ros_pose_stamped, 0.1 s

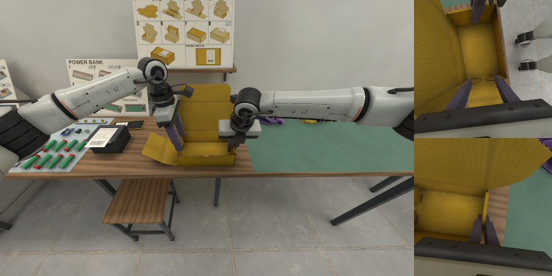R 541 -101 38, 30 1 -95, 1 -100 0, 8. L 541 105 83, 1 -15 -99, -100 0 -1, 67. Base. Head 0 43. Camera 150 0 457, 73 0 -68, 0 -100 0
right_pose: {position: {x: 0.5415, y: -0.1012, z: 0.0381}, orientation: {x: -0.988, y: -0.006, z: -0.152, w: 0.002}}
right_gripper: {position: 0.0085}
left_pose: {position: {x: 0.5408, y: 0.1047, z: 0.0834}, orientation: {x: 0.704, y: -0.706, z: 0.057, w: 0.048}}
left_gripper: {position: 0.0673}
base: {forward: 0.0000, left: 0.0000, turn_left: 0.000}
head: {pan: 0.000, tilt: 0.750}

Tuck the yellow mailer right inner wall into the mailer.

right_pose: {position: {x: 0.5416, y: -0.1042, z: 0.0211}, orientation: {x: -0.989, y: -0.006, z: -0.148, w: 0.002}}
right_gripper: {position: 0.0077}
left_pose: {position: {x: 0.5419, y: 0.1050, z: 0.0751}, orientation: {x: 0.704, y: -0.706, z: 0.053, w: 0.050}}
left_gripper: {position: 0.0676}
